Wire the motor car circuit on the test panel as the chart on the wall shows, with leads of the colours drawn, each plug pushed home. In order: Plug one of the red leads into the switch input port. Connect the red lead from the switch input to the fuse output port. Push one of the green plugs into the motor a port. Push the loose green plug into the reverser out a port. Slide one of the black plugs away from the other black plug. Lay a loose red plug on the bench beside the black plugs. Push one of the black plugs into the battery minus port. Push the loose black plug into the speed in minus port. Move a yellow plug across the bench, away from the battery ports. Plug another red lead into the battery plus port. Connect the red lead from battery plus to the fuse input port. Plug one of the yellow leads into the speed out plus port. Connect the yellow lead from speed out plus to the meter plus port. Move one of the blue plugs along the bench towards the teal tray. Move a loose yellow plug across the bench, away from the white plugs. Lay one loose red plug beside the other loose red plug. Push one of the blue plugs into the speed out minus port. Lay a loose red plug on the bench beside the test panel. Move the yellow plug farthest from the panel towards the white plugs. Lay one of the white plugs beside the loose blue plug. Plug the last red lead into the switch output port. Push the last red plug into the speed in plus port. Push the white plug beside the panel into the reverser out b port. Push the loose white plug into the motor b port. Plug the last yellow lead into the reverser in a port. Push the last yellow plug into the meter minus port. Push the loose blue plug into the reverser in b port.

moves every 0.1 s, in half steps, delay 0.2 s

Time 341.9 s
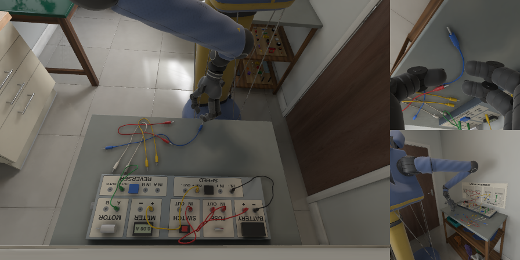C559 R522673375482592466562484423022t500477659i515522660m485521660e461537354

R450442463502490500500e369450576
R439458456502486500500e364450587
R439478454500486500500e373470595
R439490454500486500500e376492603
R438492452500484500500e379502611
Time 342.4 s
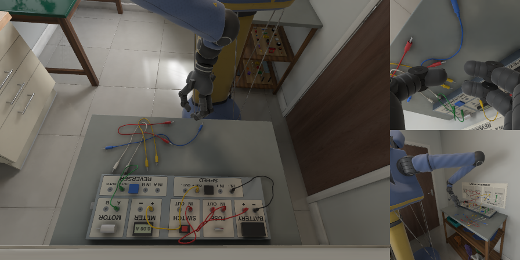C559 R510658366485593466569485429021t500478659i515521660m485521660e437524367

R434492447500482500500e386506616
R430498449500480498500e392514621
R419500441498478498500
R412506434498476500500
R412526434498474500500
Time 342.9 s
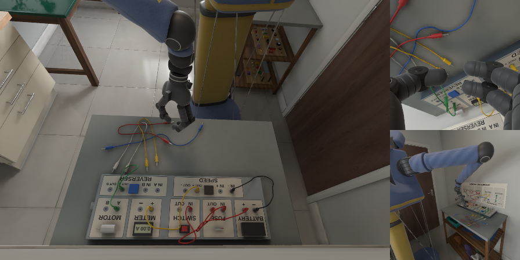C559 R491657350491593465580486441021t500478659i515521660m485521660e408523395

R421544439498476500500e456524573
R441570456496480499500e481522538
R465590475496484499500e495526505
R481590490498490500500e506526485
R491578495
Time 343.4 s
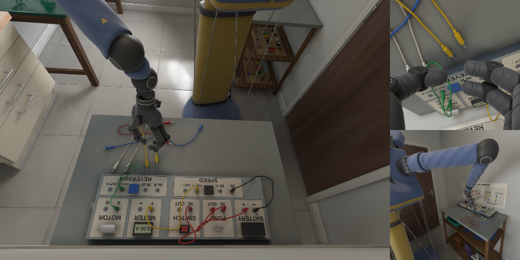C559 R471671334498593463590486459020t500478659i515521660m485521660e394529415

R496564501e510530483
R499548504e503532494
R503524504e502522498
R503506504
hold
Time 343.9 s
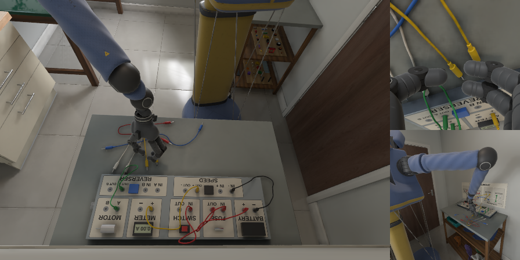C559 R468689333499593462591485462020t500478659i515521660m485521660e396536411

hold
R502498500
R500500498500498500500
R501502494e498512504
R501502494e499516504
R499502494e500512502
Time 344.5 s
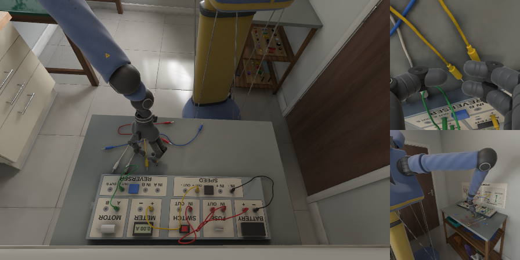C559 R468690333500593462591485462020t500478659i515521660m485521660e397537410

R499502492498498500500e500510502
R499502492e499514504
R499502492e500512502
R499502494500498500500e502508498
R499502494e504512499
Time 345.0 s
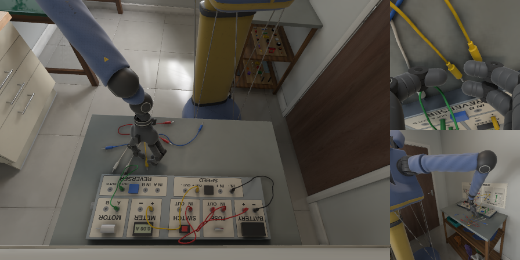C559 R468691330500592462592485464020t500478659i515521660m485521660e396541411

R499502492
R499504494
R501504496
R502506498
R500506498
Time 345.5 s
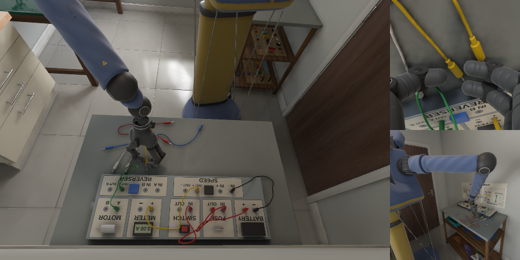C559 R467693327501593462592485464020t500478659i515521660m485521660e397543411

R500506498
R500506498
R500506500
R502496502
hold
